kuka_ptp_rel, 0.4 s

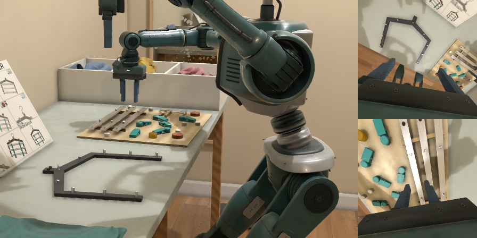R joints 75 82 -76 102 88 -89 -51, 401 -450 100, 1 0 -100, 95 -32 1, 36. L joints 130 4 -107 63 -48 97 -124, 470 -6 361, 0 0 -100, 0 -100 0, 110. Torso joints 347. Base. Camera 451 1630 556, -11 -96 -25, -99 11 2

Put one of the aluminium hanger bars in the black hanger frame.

R: PTP_REL {A1 -6.30, A2 -0.85, A3 -3.11, A4 -1.59, A5 -3.01, A6 8.80, A7 -0.06}
L: PTP_REL {A1 0.05, A2 0.12, A3 0.01, A4 0.19, A5 0.01, A6 -0.06, A7 0.06}
